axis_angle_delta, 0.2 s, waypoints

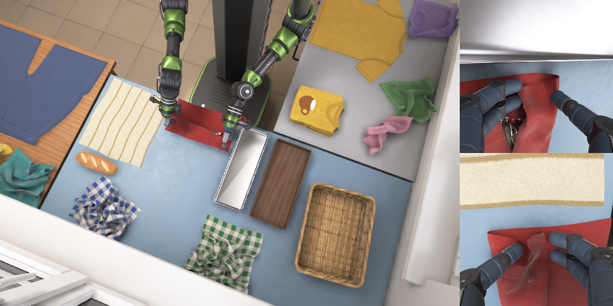R 440 -112 30, 0 0 -100, -100 -1 0, 31, tips 0 -25 145, 12 24 147, -12 24 146. L 460 145 30, 50 0 -87, 87 0 50, 34, tips 0 26 145, 12 -25 147, -12 -25 147. Base. Camera 784 273 1268, -22 -7 -97, -36 93 1

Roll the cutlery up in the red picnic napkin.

right position: 0.0 0.0 -0.6; gripper: 3.1; thumb: 0.0 0.0 0.0; index: 0.0 0.0 0.0; middle: 0.0 -0.1 0.0
left position: 1.1 0.1 0.0; gripper: 3.5; thumb: 0.0 0.1 0.0; index: 0.0 0.0 0.0; middle: 0.0 0.0 0.0
